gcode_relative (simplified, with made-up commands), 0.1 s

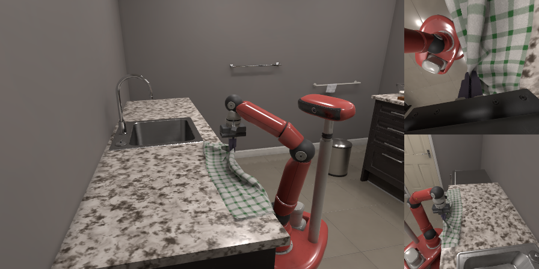R 149 -207 952, -5 -5 -100, 68 -73 0, 2. Camera 1134 317 1415, -77 -54 -33, -57 82 -3

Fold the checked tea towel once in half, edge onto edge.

G91 G1 X0.0 Y0.0 Z0.0 A0.0 B0.0 C0.0 S0.0
